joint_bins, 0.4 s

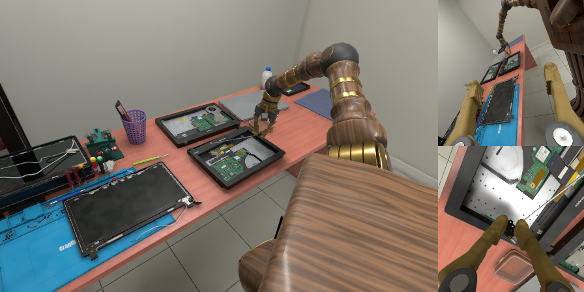R joints 149 62 -26 73 -26 -51 -126, 334 -666 89, 7 11 -99, 99 -13 6, 13. L joints 134 40 11 93 36 -87 31, 426 206 317, -24 -97 -9, -92 26 -31, 100. Torso joints 360. Camera 140 207 687, 31 -73 -61, -90 -44 6

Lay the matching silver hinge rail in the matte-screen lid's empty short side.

140 139 135 129 102 122 143 0 128 128 128 128 128 128 128 255 129
